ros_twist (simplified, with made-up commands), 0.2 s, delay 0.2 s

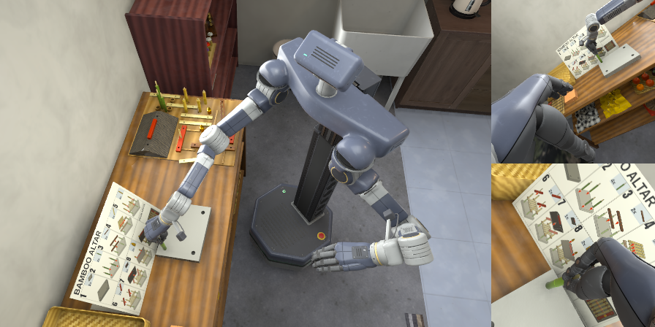R 716 -44 128, 1 0 -100, 98 -19 1, 0, tips 15 40 125, 23 47 124, 6 49 124, -10 41 59, -22 40 53. L 311 409 395, 19 -15 -97, -77 60 -24, 96, tips 15 12 123, 21 -106 124, 4 -106 125, -13 -107 122, -28 -104 102. Base. Camera 683 496 1374, -30 -44 -85, -83 56 0

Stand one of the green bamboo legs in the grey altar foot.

right_twist: {linear: {x: 0.001, y: 0.001, z: 0.071}, angular: {x: 0.00, y: 0.00, z: 0.00}}
right_gripper: {position: 0.000}
right_thumb: {thumb_x: 0.000, thumb_y: 0.000, thumb_z: 0.000}
right_index: {index_x: 0.000, index_y: 0.000, index_z: 0.000}
right_middle: {middle_x: 0.000, middle_y: 0.000, middle_z: 0.000}
right_ring: {ring_x: 0.000, ring_y: 0.000, ring_z: 0.000}
right_little: {little_x: 0.000, little_y: 0.000, little_z: 0.000}
left_twist: {linear: {x: 0.000, y: 0.000, z: 0.000}, angular: {x: 0.00, y: 0.00, z: 0.00}}
left_gripper: {position: 0.096}
left_thumb: {thumb_x: 0.000, thumb_y: 0.000, thumb_z: 0.000}
left_index: {index_x: 0.000, index_y: 0.000, index_z: 0.000}
left_middle: {middle_x: 0.000, middle_y: 0.000, middle_z: 0.000}
left_ring: {ring_x: 0.000, ring_y: 0.000, ring_z: 0.000}
left_little: {little_x: 0.000, little_y: 0.000, little_z: 0.000}
cmd_vel: {linear: {x: 0.000, y: 0.000}, angular: {z: 0.00}}
